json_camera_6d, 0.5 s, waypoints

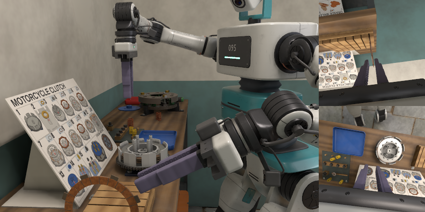R -103 -41 992, 2 98 20, -11 20 -97, 26. L -25 130 523, -87 45 20, -11 21 -97, 20. Base. Camera 1196, -2 -98 -20
{"right": {"position": [-0.103, -0.041, 0.992], "rotation": [0.994, 0.003, -0.109, -0.107, 0.202, -0.974], "gripper": 0.026}, "left": {"position": [-0.025, 0.130, 0.523], "rotation": [0.479, 0.869, 0.128, -0.114, 0.205, -0.972], "gripper": 0.020}, "base": [0.000, 0.000, 0.000]}

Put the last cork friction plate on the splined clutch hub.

{"right": {"position": [-0.103, -0.041, 0.992], "rotation": [0.994, 0.003, -0.109, -0.108, 0.202, -0.973], "gripper": 0.026}, "left": {"position": [-0.056, 0.147, 0.529], "rotation": [0.472, 0.873, 0.126, -0.114, 0.202, -0.973], "gripper": 0.020}, "base": [0.000, 0.000, 0.000]}
